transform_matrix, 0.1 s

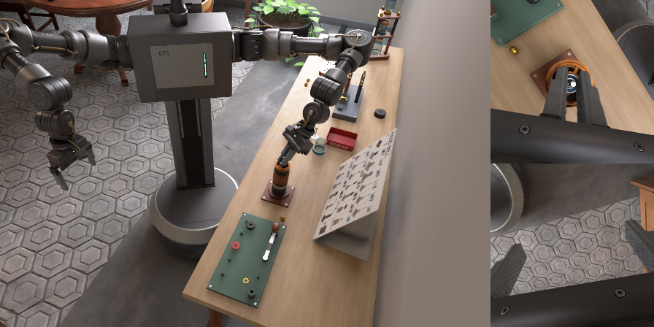R 456 -358 962, 0 0 -100, 83 -56 0, 110. L 434 316 906, 14 -49 -86, -97 -25 -1, 12. Base. Camera 1275 6 1764, -70 14 -70, 17 98 3
right matrix: 0.560 0.829 0.005 0.456 0.829 -0.560 0.001 -0.358 0.003 0.004 -1.000 0.962; gripper: 0.110
left matrix: 0.208 -0.969 0.135 0.434 -0.835 -0.248 -0.491 0.316 0.509 -0.011 -0.860 0.906; gripper: 0.012
base: 0.000 0.000 0.000

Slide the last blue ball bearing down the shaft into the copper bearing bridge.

right matrix: 0.560 0.829 0.003 0.458 0.829 -0.560 0.000 -0.358 0.001 0.002 -1.000 0.961
left matrix: 0.214 -0.969 0.126 0.434 -0.837 -0.248 -0.488 0.316 0.504 -0.001 -0.864 0.888
base: 0.000 0.000 -0.001
